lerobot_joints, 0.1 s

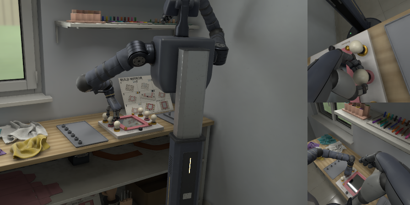R joints 104 28 -33 113 -68 97 -109, 288 -28 1459, -32 38 -87, 76 65 0, 96, tips 15 -12 123, 21 106 124, 4 106 125, -13 107 122, -28 104 102. L joints 35 50 -56 92 79 -88 -114, 415 291 839, 21 12 -97, 80 54 25, 31, tips 16 -24 124, 24 -69 125, 6 -70 125, -10 -42 56, -22 -41 51. Torso joints 799. Base. Camera -1414 618 1503, 91 -30 -28, -30 -95 5
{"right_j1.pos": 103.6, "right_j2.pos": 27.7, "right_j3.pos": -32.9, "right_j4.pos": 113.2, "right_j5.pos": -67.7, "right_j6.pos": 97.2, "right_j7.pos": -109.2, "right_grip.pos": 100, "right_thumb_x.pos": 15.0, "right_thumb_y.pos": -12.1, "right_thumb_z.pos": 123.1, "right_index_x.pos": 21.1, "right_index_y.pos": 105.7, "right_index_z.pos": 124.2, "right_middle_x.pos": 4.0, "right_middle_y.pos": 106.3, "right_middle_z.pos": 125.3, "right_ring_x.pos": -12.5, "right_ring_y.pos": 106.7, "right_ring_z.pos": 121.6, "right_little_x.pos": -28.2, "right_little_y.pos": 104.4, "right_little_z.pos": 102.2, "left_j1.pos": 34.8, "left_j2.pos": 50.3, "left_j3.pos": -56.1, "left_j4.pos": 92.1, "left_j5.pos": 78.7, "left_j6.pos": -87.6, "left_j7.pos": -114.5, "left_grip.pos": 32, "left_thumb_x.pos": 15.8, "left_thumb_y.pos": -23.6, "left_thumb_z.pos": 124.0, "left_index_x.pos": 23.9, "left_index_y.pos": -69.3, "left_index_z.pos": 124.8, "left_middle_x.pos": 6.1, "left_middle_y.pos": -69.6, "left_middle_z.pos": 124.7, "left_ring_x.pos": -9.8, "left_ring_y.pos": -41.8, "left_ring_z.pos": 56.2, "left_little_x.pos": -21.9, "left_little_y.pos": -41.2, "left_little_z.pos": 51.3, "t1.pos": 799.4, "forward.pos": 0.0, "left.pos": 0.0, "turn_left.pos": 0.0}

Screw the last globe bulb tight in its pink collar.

{"right_j1.pos": 103.5, "right_j2.pos": 27.7, "right_j3.pos": -32.9, "right_j4.pos": 113.1, "right_j5.pos": -67.7, "right_j6.pos": 97.2, "right_j7.pos": -109.2, "right_grip.pos": 100, "right_thumb_x.pos": 14.9, "right_thumb_y.pos": -12.0, "right_thumb_z.pos": 123.1, "right_index_x.pos": 21.1, "right_index_y.pos": 105.6, "right_index_z.pos": 124.3, "right_middle_x.pos": 3.9, "right_middle_y.pos": 106.3, "right_middle_z.pos": 125.3, "right_ring_x.pos": -12.6, "right_ring_y.pos": 106.7, "right_ring_z.pos": 121.6, "right_little_x.pos": -28.2, "right_little_y.pos": 104.3, "right_little_z.pos": 102.2, "left_j1.pos": 39.3, "left_j2.pos": 48.2, "left_j3.pos": -62.3, "left_j4.pos": 92.0, "left_j5.pos": 74.0, "left_j6.pos": -95.3, "left_j7.pos": -136.4, "left_grip.pos": 16, "left_thumb_x.pos": 16.2, "left_thumb_y.pos": -46.1, "left_thumb_z.pos": 117.5, "left_index_x.pos": 22.4, "left_index_y.pos": -58.3, "left_index_z.pos": 122.4, "left_middle_x.pos": 6.1, "left_middle_y.pos": -59.6, "left_middle_z.pos": 121.3, "left_ring_x.pos": -9.9, "left_ring_y.pos": -42.7, "left_ring_z.pos": 56.3, "left_little_x.pos": -21.5, "left_little_y.pos": -41.2, "left_little_z.pos": 51.3, "t1.pos": 799.3, "forward.pos": 0.0, "left.pos": 0.0, "turn_left.pos": 0.0}
